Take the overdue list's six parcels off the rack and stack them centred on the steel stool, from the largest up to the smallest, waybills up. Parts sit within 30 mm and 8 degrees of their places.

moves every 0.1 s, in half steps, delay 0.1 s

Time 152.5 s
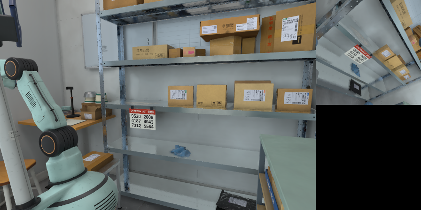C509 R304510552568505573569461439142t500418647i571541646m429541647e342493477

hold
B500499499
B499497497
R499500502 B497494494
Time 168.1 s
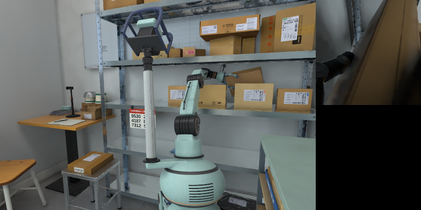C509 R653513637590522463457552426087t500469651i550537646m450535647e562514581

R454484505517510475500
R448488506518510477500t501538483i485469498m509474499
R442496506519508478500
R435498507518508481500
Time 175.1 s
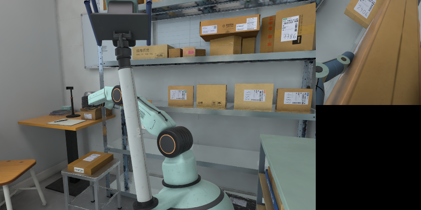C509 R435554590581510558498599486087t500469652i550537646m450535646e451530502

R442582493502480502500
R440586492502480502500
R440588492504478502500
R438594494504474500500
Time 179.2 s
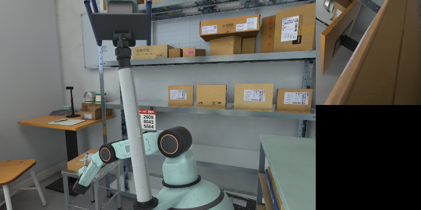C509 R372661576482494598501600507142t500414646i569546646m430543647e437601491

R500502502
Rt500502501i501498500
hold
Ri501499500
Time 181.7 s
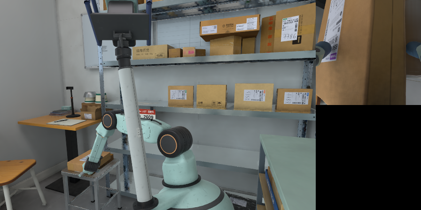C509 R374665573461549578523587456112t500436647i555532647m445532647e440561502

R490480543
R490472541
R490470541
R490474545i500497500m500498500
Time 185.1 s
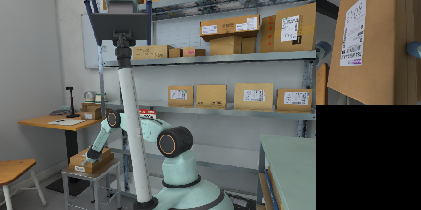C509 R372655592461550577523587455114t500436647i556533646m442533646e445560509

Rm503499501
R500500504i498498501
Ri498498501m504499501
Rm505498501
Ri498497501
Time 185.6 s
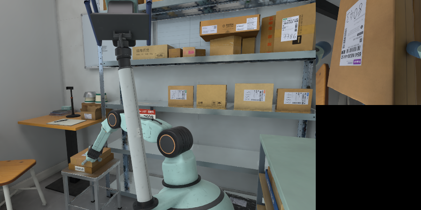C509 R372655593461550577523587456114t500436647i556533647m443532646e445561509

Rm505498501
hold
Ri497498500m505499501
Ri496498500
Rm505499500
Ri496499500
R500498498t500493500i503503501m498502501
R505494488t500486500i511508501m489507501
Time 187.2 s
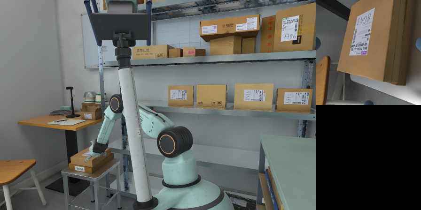C509 R385636583458550576537585464140t500422647i567539647m433539647e454531505

R568388524505474466500
R572382529505472464500
R574380529505470464500
R576382527505470466500
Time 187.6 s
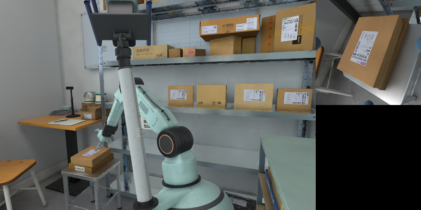C509 R400612587457558569563574477140t500422647i568539647m433539647e471510501

R578384521505472466500
R577388515505472470500
R577388509507470472500
R580392505508472475500
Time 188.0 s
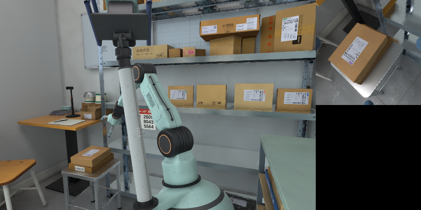C509 R416587591457566562581558496140t500422647i568539647m433539647e486495492

R578396501508472477500
R581398497508472475500
R579400493510474477500
R580398487512474477500
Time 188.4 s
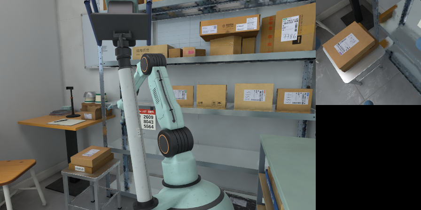C509 R433565590456570557589542517140t500422647i568539647m433539647e497487480

R578400483512474477500
R576400479512476477500
R574402479514476479500
R574410479516474477500
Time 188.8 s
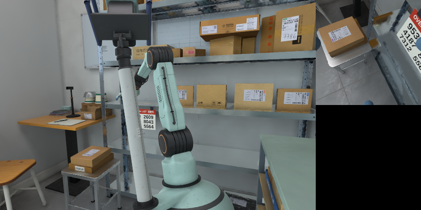C509 R450543585457572555589525538140t500422647i568539647m433539647e503482467

R570424480516476475500
R553450489512482479500
R534476497507488485500
R516492501
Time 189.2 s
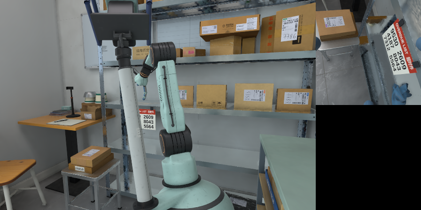C509 R463528581459573555584507554140t500422647i568539647m433539647e504481461

hold
R500500500500500500500
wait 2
B501500499
B504501494
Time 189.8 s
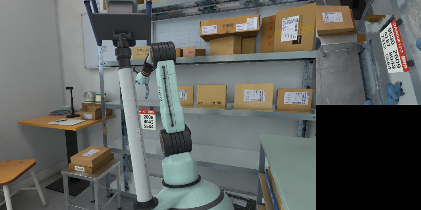C509 R464528581459573555583505555140t500422647i568539647m433539647e504481461

B511504484
B520508472
B529511460
B537512450
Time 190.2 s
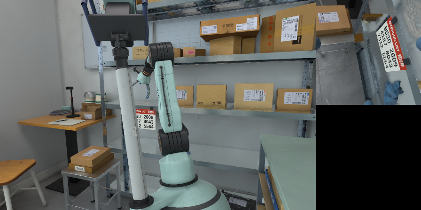C509 R467528587463573557586505550140t500422647i568539647m433539647e498481466

B542514442
B547515435
B551516429
B555517425
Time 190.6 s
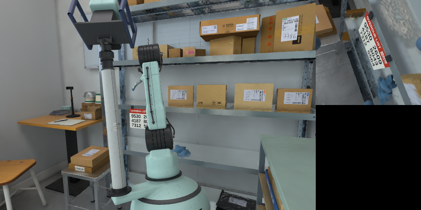C509 R477528606474573563594505534140t500422647i568539647m433539647e484481482

B556518423
B557518421
B555517424
B553516427
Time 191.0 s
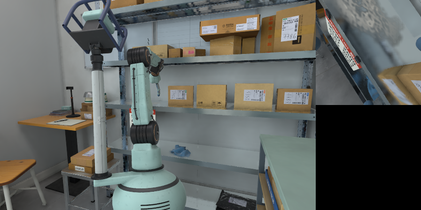C509 R493528627489573567599505511140t500422647i568539647m433539647e472481505

B550516431
B544515438
B538513446
B530510457
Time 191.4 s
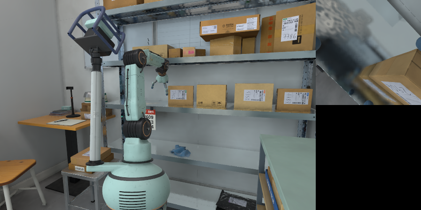C509 R512528641503573568599505491140t500422647i568539647m433539647e467481524

B524508467
B516506478
B507503490
R502498496
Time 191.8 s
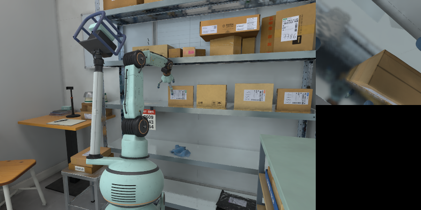C509 R521528647509573568598505482140t500422647i568539647m433539647e466481532

hold
hold
hold
hold
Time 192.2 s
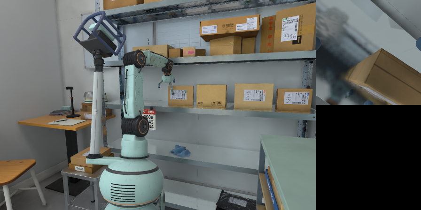C509 R521528646509573568598505482140t500422647i568539647m433539647e466481532

R512502490497494497500
R527504479495490491500
R539502469495484484500
R547498462494478479500
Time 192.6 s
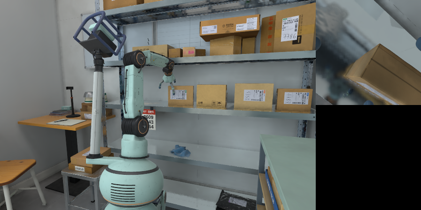C509 R525528643509574567599500487140t500422647i568539647m433539647e466481532

R550498460496476475500
R553500460497476474500
R556496461497478471500
R561492461499480467500
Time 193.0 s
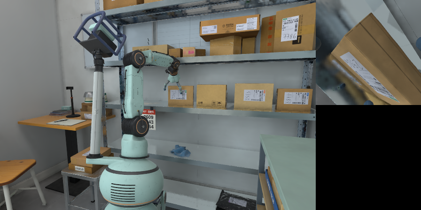C509 R536528634510574566598482506140t500422647i568539647m433539647e465481533

R560488462500482464500
R561484464502480460500
R556480471502480460500
R551476477504482461500
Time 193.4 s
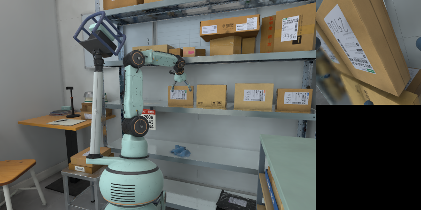C509 R549525626519570569588457520140t500422647i568539647m433539647e465481534

R544474485504484461500
R538474490504484463500
R532474495504486466500
R529474497505486468500
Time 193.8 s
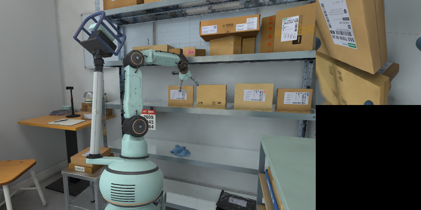C509 R558519623528562573570434529140t500422647i568539647m433539647e464481534

R528472500507486467500
R528472503507486464500
R529470505507486461500
R527470504507486464500
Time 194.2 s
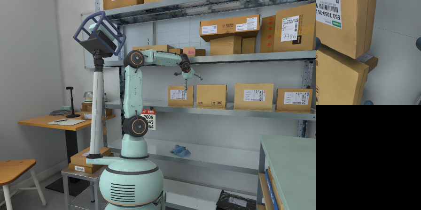C509 R564513623535551579547418532140t500422647i568539647m433539647e465481535

R527470504507488464500
R524472504507490467500
R518474503504492473500
R512480503502496480500
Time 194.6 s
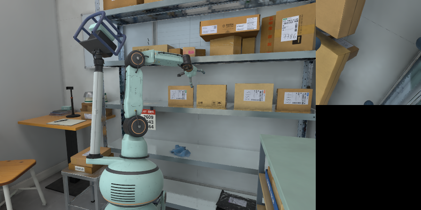C509 R570506624539538584522408532140t500422647i568539647m433539647e467481535

R506488501503498488500
hold
hold
hold
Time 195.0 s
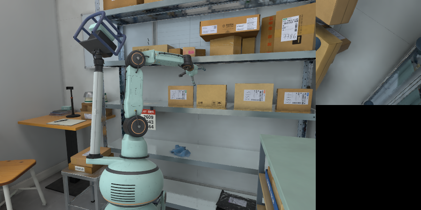C509 R571504624540534585514406531140t500422647i568539647m433539647e466481535

R500502510
R502504519
R506506526
R510508528
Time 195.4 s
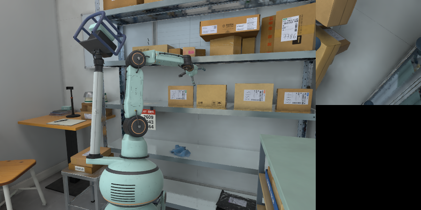C509 R572504627540534585514406531140t500422647i568539647m433539647e468482536

R511510530
R513510528
R513510528
R513508528
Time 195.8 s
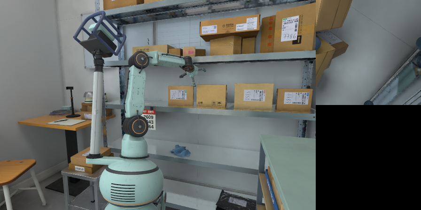C509 R574506633540534585514406531140t500422647i568539647m433539647e473483539

R512508524
R509506518
R515502506
R522502492
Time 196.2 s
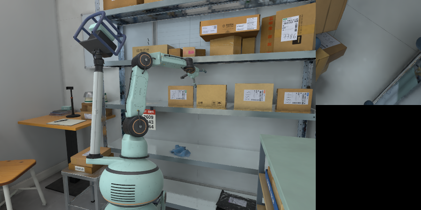C509 R577508638540534585514406531140t500422647i568539647m433539647e477483541

R529500485
R533500481
R536500481
R535500482
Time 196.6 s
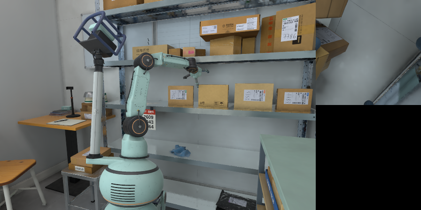C509 R583508634540534585515406531140t500422647i568539647m433539647e481484542

R533500484
R527500486
R517500492
Rt500501500
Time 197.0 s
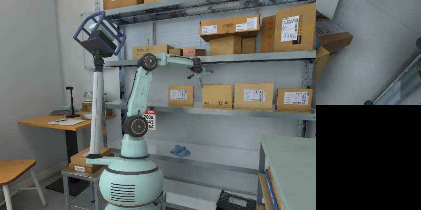C509 R589508631540534585515406531140t500422647i568539647m433539647e484485542

hold
hold
R494500499501502502500t500512500i490494500m510494500
R489498499503504503500
R490498500504508505500t500510500i490494500m509494500
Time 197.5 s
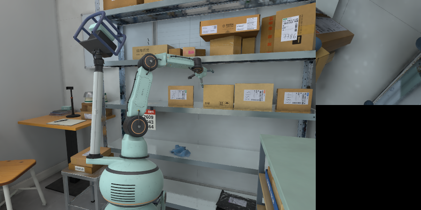C509 R589508631541534585516406530128t500429647i563536647m438537647e483485542

R497500500506512508500t500505500i490494500m509494500
R504502499509516511500t500504500i490494500m509494500
R509502498510518512500t500504500i491495500m509495500
R509502498510520512500t500506500i496498500m503498500
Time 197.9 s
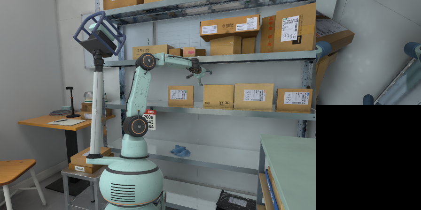C509 R589508631547532582524406523104t500437647i550529647m449529647e480484542

R508502501510520512500t500507500i498498500m503498500
R508500501512520511500t500499500i496497500m504498500
R511500501513520510500t500508500i483490498m517491498
R508498501513520510500t500503500i499500500m501500500
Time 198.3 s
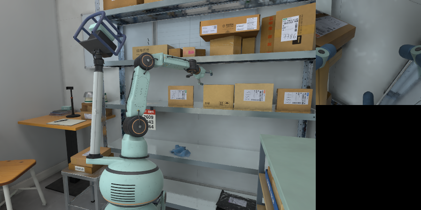C509 R591508630556530577535407511094t500441647i546526647m454527647e479484541

R507496502513522510500t500507500i496498500m505497500
R507496502512520508500t500500499i508505500m492504500
R506496501512520508500
R506498501515520509500i505503500m495503500
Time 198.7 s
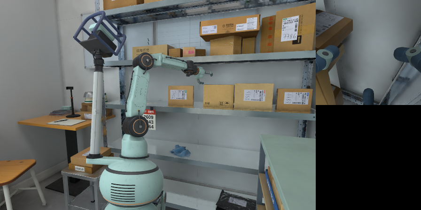C509 R593507631566527570542409496085t500447647i543525646m457525647e477484541

R504498499516522507500t500499500
R504500499515522509500
R506500498515522509500
R506502498516522507500
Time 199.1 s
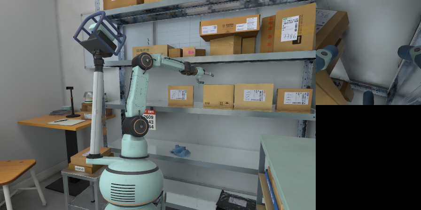C509 R594507630575524562545413478092t500446646i546527647m453527647e476484541

R505504496519522508500
R505504496519522508500
R503504495519524508500
R502506496521524507500
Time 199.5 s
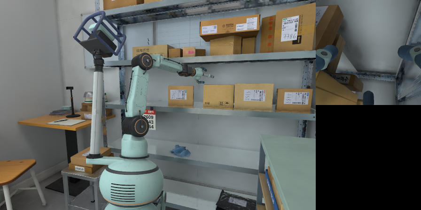C509 R596508629583520552545420459092t500446646i546527647m453527647e476484542

R501506494521524504500
R501504494521524504500
R499504493522524505500
R498502494522524502500
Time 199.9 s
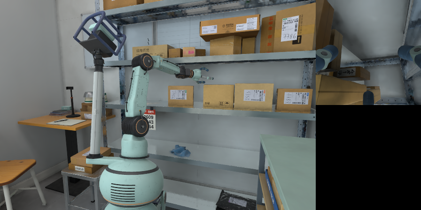C509 R596508627591516539538430439092t500446646i546527647m453527647e477484544

R497500493522526502500
R495498491522526502500
R492498491525526503500
R491498489524526501500
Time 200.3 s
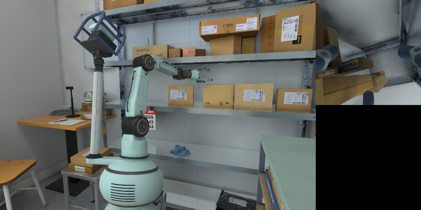C509 R595508625597512523526443422092t500446646i546527647m453527647e478486546

R490498490524526501500
R487500490524526501500
R486502488524526501500
R485502491524526501500
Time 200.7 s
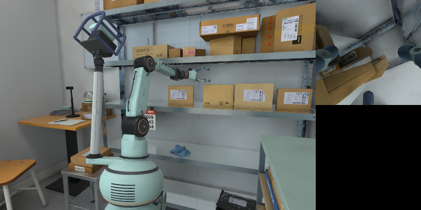C509 R593508622599510506509458410092t500446646i546527647m453527647e479487550

R484504493522524502500
R486504496520520502500
R490504498514514502500
R496502498508508501500
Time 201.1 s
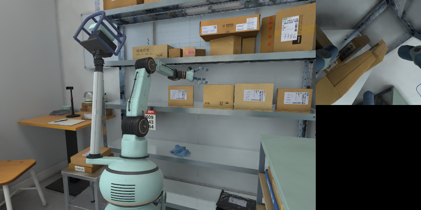C509 R590509621599511492495473404092t500446646i546527647m453527647e481489554

hold
hold
hold
R510512497503504503500
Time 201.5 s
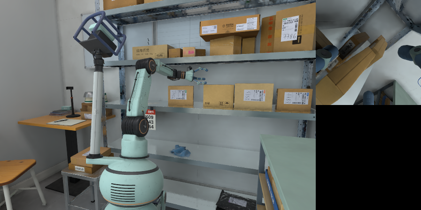C509 R589509620599512490493475403092t500446646i546527647m453527647e481489554

R521526494506510508500
R529536492510516512500
R532540492514520514500
R532540492514520514500
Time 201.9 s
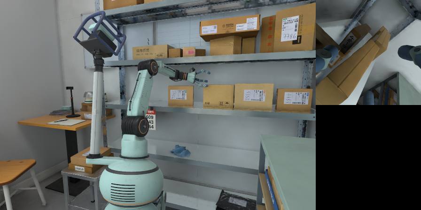C509 R595516618596521480484482403092t500446646i546527647m453527647e486493559

R529536495513518513500
R526532494513518513500
R525530496513516516500
R522528495511516514500
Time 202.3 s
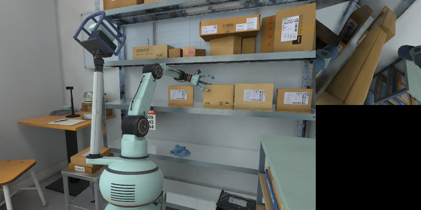C509 R600524617590533470472489405092t500446646i546527647m453527647e492498565

R521526494513516513500
R517524496513514513500
R513520494511512514500
R512516493511512514500
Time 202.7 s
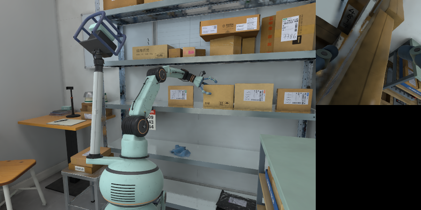C509 R604529615582544464463495407092t500446646i546527647m453527647e498504569

R509512492514510514500
R505510496513508513500
R503510500510504510500
R501508502505500506500
